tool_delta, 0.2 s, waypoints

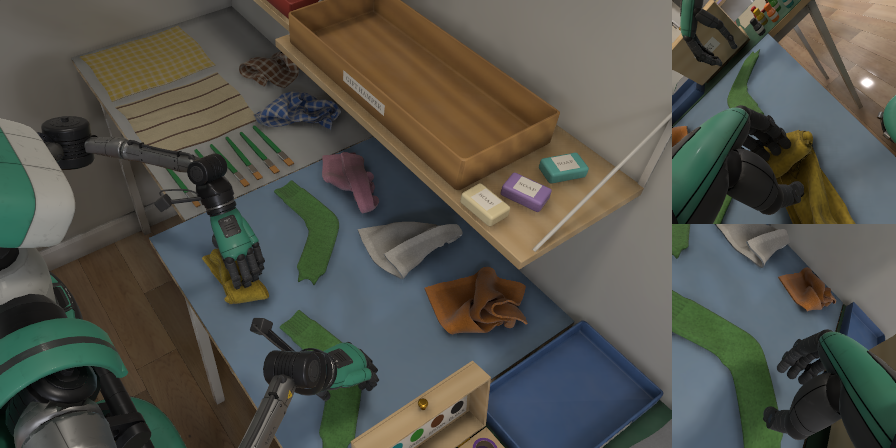R 15 1008 531, 0 100 0, 75 0 66, 42, tips 15 18 124, 21 75 125, 4 76 125, -13 76 122, -27 78 109. L -198 1051 800, 2 100 -5, -49 5 87, 41, tips 15 -19 125, 21 -75 125, 4 -75 126, -13 -75 122, -28 -77 109. Base. Camera 1092, 1 75 67, 100 -1 0

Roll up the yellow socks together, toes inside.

R500500500500500500501t500501500i500501500m500500500r500500500l500500500 L500500489492499500505t500503500i500498500m500498500r500498500l500498500 B500500500
